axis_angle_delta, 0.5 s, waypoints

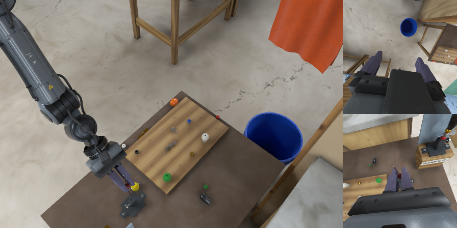R 404 -592 193, 71 1 -70, 1 -100 -1, 13. L 541 374 592, 0 0 -100, 0 -100 0, 94. Base. Camera 710 -742 1040, -37 40 -84, 74 68 0

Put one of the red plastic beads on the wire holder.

right position: 0.0 0.0 -8.7; rotation: -0.86 0.19 -0.47 0.2; gripper: 0.9
base: 0.0 0.0 0.0
